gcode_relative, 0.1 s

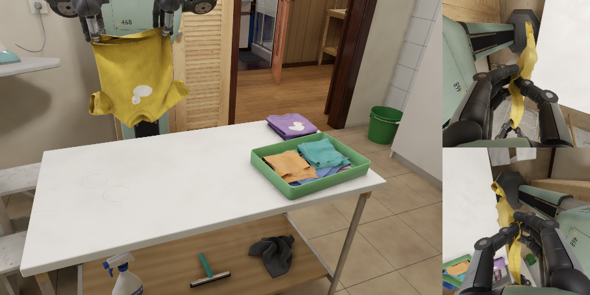R 327 -166 1164, -37 7 -93, -93 -3 37, 0, tips 0 -4 142, 23 4 144, 0 14 147, -23 6 144. L 331 37 1172, -36 -9 -93, 93 -3 -36, 1, tips 0 4 143, 23 -4 144, 0 -14 147, -23 -6 145. Base. Camera 1362 -164 1374, -80 32 -51, 35 94 3

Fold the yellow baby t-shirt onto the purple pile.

T1 G91 G1 X-12.1 Y-0.2 Z-4.8 A0.1 B1.7 C-0.2 S0.4
T2 G91 G1 X-10.9 Y0.6 Z-4.6 A0.4 B1.4 C-0.1 S0.0
